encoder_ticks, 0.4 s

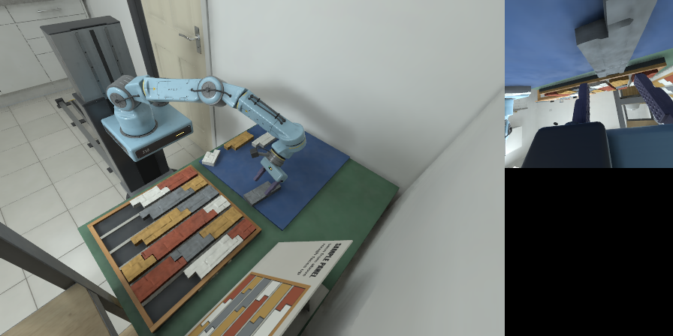R joints -31 73 -37 40 -37 113 -100, 695 134 61, -16 -62 -77, 97 -25 0, 60. Torso joints 497. Camera 1012 -289 700, -43 52 -74, 72 69 7
1692,2874,1630,2497,1624,3331,905,60,497

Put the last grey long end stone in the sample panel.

1688,2868,1637,2518,1632,3289,910,60,497
